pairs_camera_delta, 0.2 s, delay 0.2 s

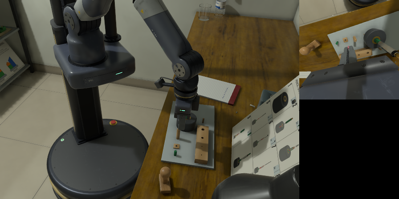R 104 83 901, -1 80 61, 19 -59 78, 4. Base. Camera 716, 1 -79 -61

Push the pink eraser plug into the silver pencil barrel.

position x=+26 y=-93 z=+2 rotation rx=+0.2 ry=-0.1 rz=+0.1 grip=-4 | base forward=+0 left=+0 turn_left=+0.0
